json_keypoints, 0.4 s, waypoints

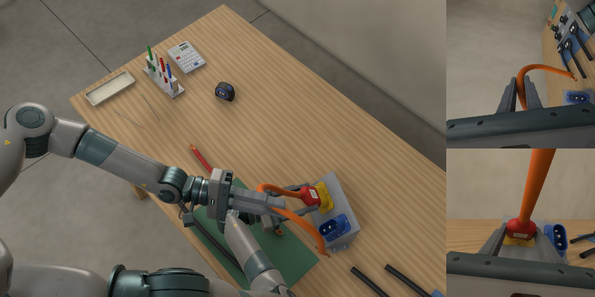R 484 -572 98, 25 -97 1, -97 -26 -2, 63. L 333 -444 379, -23 -97 -4, -31 11 -94, 18. Camera -50 -337 1288, 52 2 -86, -2 -100 -3
{"right": {"points": [453.5, -455.9, 96.0, 524.4, -561.2, 98.5, 443.7, -582.5, 96.6]}, "left": {"points": [361.1, -327.1, 383.6, 327.0, -441.5, 361.1, 338.8, -445.8, 397.1]}}

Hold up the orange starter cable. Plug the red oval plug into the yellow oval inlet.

{"right": {"points": [453.9, -455.1, 100.5, 530.8, -559.0, 100.6, 437.6, -583.4, 98.5]}, "left": {"points": [359.9, -324.2, 388.2, 330.0, -439.9, 373.6, 336.1, -442.1, 392.6]}}
